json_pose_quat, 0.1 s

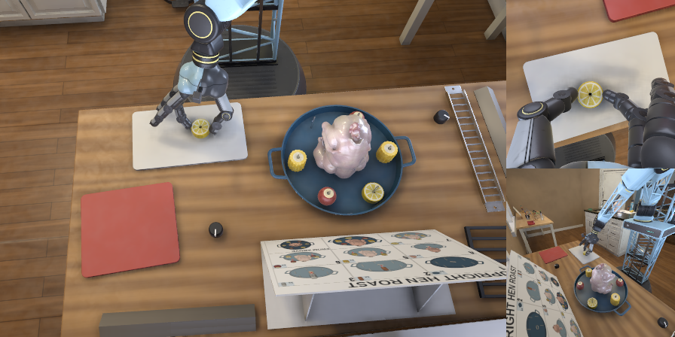R 591 -140 35, 39 -15 -91, -26 -96 5, 43, tips 0 -35 176, 30 110 169, 0 32 178, -30 113 167. Camera 1119 -74 949, -40 6 -92, 8 100 3
{"arm": {"position": [0.591, -0.140, 0.035], "rotation": [0.052, 0.969, -0.123, 0.208], "gripper": 0.043, "thumb": [0.000, -0.035, 0.176], "index": [0.030, 0.110, 0.169], "middle": [0.000, 0.032, 0.178], "ring": [-0.030, 0.113, 0.167]}}

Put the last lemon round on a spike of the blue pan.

{"arm": {"gripper": 0.028, "thumb": [0.000, -0.027, 0.174], "index": [0.030, 0.107, 0.171], "middle": [0.000, 0.020, 0.175], "ring": [-0.030, 0.105, 0.172]}}
